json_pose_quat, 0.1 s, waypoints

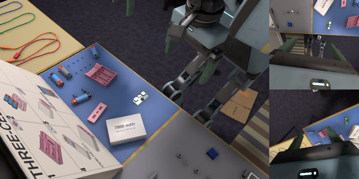R 388 -212 213, 0 0 -100, 1 100 0, 80. L 417 115 241, 0 0 -100, 0 -100 0, 110. Camera 731 326 595, -37 -48 -80, -82 57 4
{"right": {"position": [0.388, -0.212, 0.213], "rotation": [0.000, -0.006, -1.000, 0.000], "gripper": 0.080}, "left": {"position": [0.417, 0.115, 0.241], "rotation": [0.000, 1.000, 0.000, 0.000], "gripper": 0.110}}

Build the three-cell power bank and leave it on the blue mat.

{"right": {"position": [0.416, -0.228, 0.182], "rotation": [0.000, 0.000, -1.000, 0.000], "gripper": 0.076}, "left": {"position": [0.417, 0.114, 0.241]}}
